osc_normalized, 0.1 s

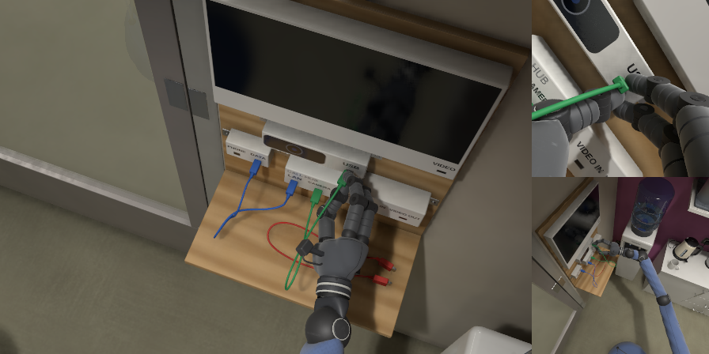R 1000 305 270, 25 97 5, 58 -19 79, 0, tips 0 -7 174, 15 14 178, -15 2 174. Base. Camera 804 -200 1398, 4 43 -90, 100 -8 1

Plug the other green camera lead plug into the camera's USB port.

[0.004, -0.001, -0.004, 0.026, -0.015, 0.090, 1.00, 0.000, 0.000, 0.000, 0.000, 0.000, 0.000, 0.000, 0.000, 0.000, 0.000, 0.000, 0.000]
